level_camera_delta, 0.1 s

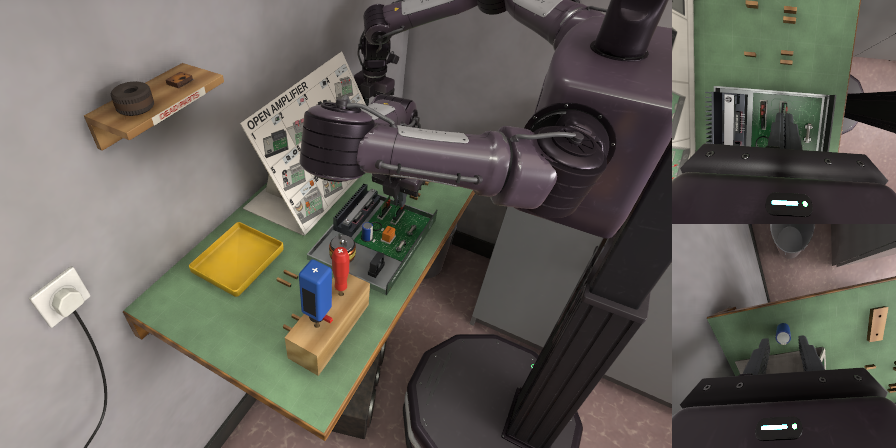R 104 736 1243, 1 100 0, 80 -1 -61, 41. L 148 737 855, 16 95 25, 85 0 -52, 1. Base. Camera 804, 0 69 72, 100 1 0

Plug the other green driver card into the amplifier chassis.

R500505500500500500500 L499503500500500500499 B500500500
